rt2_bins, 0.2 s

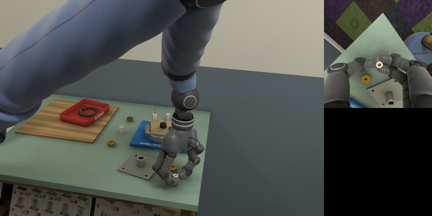R 165 -706 14, -2 5 -100, -41 91 5, 3, tips 0 -15 159, 15 11 160, -15 10 161. Base. Camera -599 -509 620, 89 -17 -43, -17 -98 4

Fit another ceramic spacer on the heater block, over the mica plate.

0 128 128 128 128 128 128 255 128 130 126 128 128 127 128 129 127 128 128 128
